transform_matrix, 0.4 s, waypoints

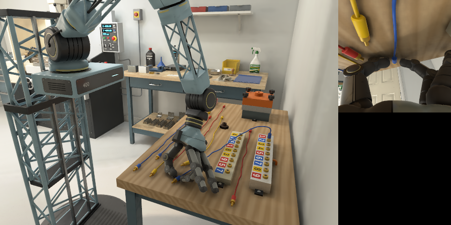R 587 -165 888, -12 -51 -85, 88 -45 14, 22, tips 0 -23 156, 30 125 157, 0 22 160, -30 125 157. Base. Camera 775 -762 1350, -32 88 -35, 94 34 0
matrix: 0.452 0.883 -0.124 0.587 0.733 -0.447 -0.513 -0.165 -0.509 0.141 -0.849 0.888; gripper: 0.022; thumb: 0.000 -0.023 0.156; index: 0.030 0.125 0.157; middle: 0.000 0.022 0.160; ring: -0.030 0.125 0.157
base: 0.000 0.000 0.000

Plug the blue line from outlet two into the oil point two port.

matrix: 0.457 0.881 -0.121 0.588 0.728 -0.449 -0.518 -0.166 -0.510 0.149 -0.847 0.883; gripper: 0.012; thumb: 0.000 -0.020 0.158; index: 0.030 0.124 0.157; middle: 0.000 0.014 0.160
